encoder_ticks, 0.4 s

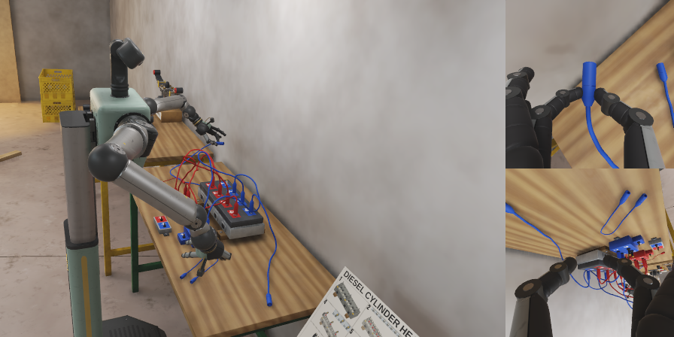R joints 67 120 -105 114 -31 34 -54, 282 -476 181, 40 56 -73, -80 60 1, 34, tips 0 -26 144, 23 102 129, 0 25 146, -23 103 129. L joints 55 55 -26 33 -72 4 90, 676 574 203, 62 -37 -69, -68 -69 -25, 11, tips 0 14 144, 23 -77 145, 0 -15 146, -23 -88 141. Torso joints 884. Base. Camera -190 -1623 1026, 42 82 -38, 90 -42 9
2816,3409,859,3349,1693,2438,1431,34,0,-26,144,23,102,129,0,25,146,-23,103,129,2678,2669,1747,2420,1232,2094,3077,11,0,14,144,23,-77,145,0,-15,146,-23,-88,141,884,0,0,2048

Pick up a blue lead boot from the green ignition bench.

2816,3410,858,3349,1694,2438,1431,34,0,-26,144,23,103,129,0,25,147,-23,104,129,2889,2713,1447,2354,1200,2332,2934,0,0,-6,136,23,-77,145,0,15,130,-23,-88,140,884,0,0,2048
